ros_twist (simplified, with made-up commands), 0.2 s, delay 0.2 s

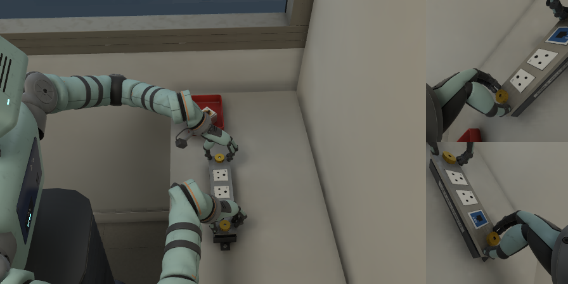R 525 9 57, 0 0 -100, 94 34 0, 40, tips 12 13 104, 18 65 106, 3 66 105. L 529 226 59, 0 0 -100, -100 9 0, 39, tips 13 -13 104, 18 -66 105, 3 -65 105. Base. Camera 445 -576 1011, 6 67 -74, 100 -8 1

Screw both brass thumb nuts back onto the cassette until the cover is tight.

right_twist: {linear: {x: 0.002, y: -0.007, z: 0.001}, angular: {x: 0.02, y: 0.00, z: 1.85}}
right_gripper: {position: 0.040}
right_thumb: {thumb_x: 0.000, thumb_y: 0.000, thumb_z: 0.000}
right_index: {index_x: -0.001, index_y: 0.001, index_z: -0.005}
right_middle: {middle_x: 0.000, middle_y: 0.000, middle_z: 0.000}
left_twist: {linear: {x: -0.002, y: -0.003, z: 0.000}, angular: {x: 0.00, y: 0.00, z: 0.38}}
left_gripper: {position: 0.039}
left_thumb: {thumb_x: 0.000, thumb_y: 0.000, thumb_z: 0.000}
left_index: {index_x: 0.000, index_y: 0.000, index_z: 0.000}
left_middle: {middle_x: 0.000, middle_y: 0.000, middle_z: 0.000}
cmd_vel: {linear: {x: 0.000, y: 0.000}, angular: {z: 0.00}}
